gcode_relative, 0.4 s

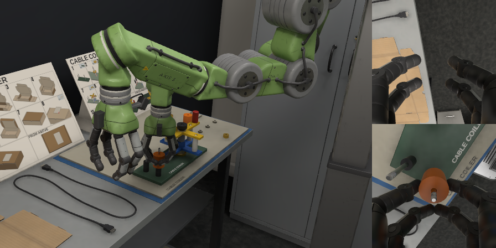R 410 200 87, 0 0 -100, -92 -39 0, 28, tips 18 -22 146, 18 22 146, -18 7 141, -18 -7 141. L 336 565 268, 1 0 -100, -96 28 -1, 35, tips 18 25 147, 18 -25 147, -18 -25 147, -18 25 147. Base. Camera -95 1259 737, 34 -85 -41, -91 -40 7

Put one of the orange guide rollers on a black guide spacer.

T1 G91 G1 X-0.4 Y-0.5 Z5.6 A0.0 B0.0 C0.0 S41.0
T1 M100 (thumb) 0.0 -15.7 2.4
T1 M100 (index) 0.0 18.7 3.4
T1 M100 (middle) 0.0 11.8 2.7
T1 M100 (ring) 0.0 -11.8 2.7
T2 G91 G1 X0.0 Y0.0 Z0.0 A0.0 B0.0 C0.0 S35.2
